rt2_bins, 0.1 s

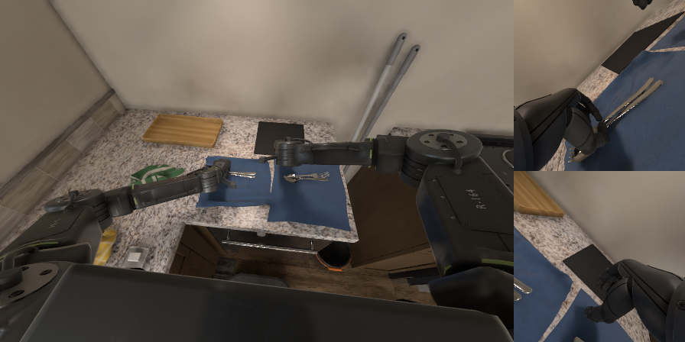R 577 -29 1014, 15 2 -99, 98 9 15, 37, tips 12 15 104, 17 64 105, 3 64 105, -10 65 102, -23 66 92. L 539 175 933, 25 -2 -97, -97 5 -25, 0, tips 16 -31 91, 16 -47 92, 6 -38 54, -9 -36 48, -18 -35 44. Base. Head 6 54. Camera 127 8 1541, 58 6 -81, 10 -100 0

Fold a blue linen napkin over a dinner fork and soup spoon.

0 128 128 128 128 128 128 137 128 128 128 128 128 128 128 128 128 128 128 128 128 128 128 128 128 128 128 128 128 237 128 131 128 127 125 128 128 128 130 128 129 130 128 129 130 128 128 128 128 128
